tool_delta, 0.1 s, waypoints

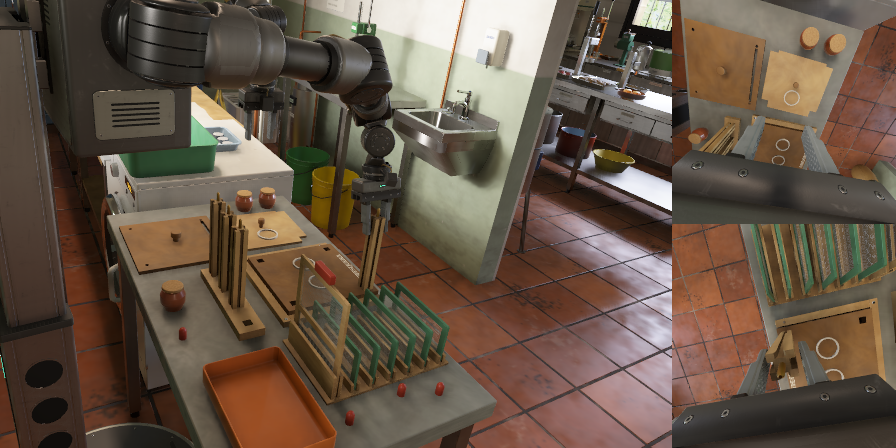R 165 569 1141, 12 97 -20, -86 0 -51, 42. L -150 455 1392, 0 100 -1, 87 0 50, 52. Base. Camera 762, 6 45 89, 99 -12 0

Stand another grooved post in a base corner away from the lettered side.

R508500463501499500500 L500500499 B500500500
